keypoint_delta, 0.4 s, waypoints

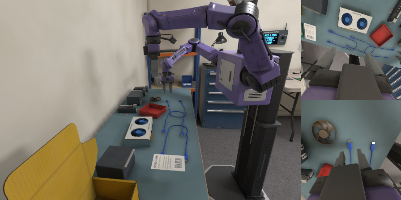R 107 424 1223, 1 100 0, 99 -1 15, 40. L 12 166 778, 0 100 0, 3 0 100, 94. Base. Camera 507, -2 37 93, 100 6 0

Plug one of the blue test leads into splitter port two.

R495516504498499504499500494 L500500500 B500500500
